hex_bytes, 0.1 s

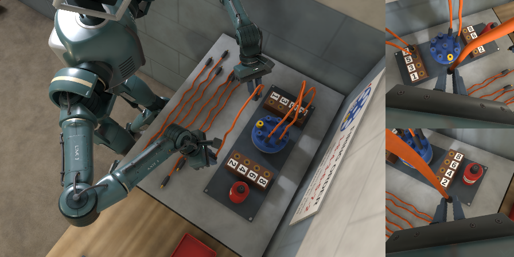R 93 995 360, 53 85 0, 10 -6 -99, 14. L 242 944 573, 25 84 -48, -92 6 -38, 15. Base. Camera 1139, 3 90 42, 100 -3 0

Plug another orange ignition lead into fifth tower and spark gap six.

8D27D68A47BD8218BAFFF8BC79789A849825739FFF800800800
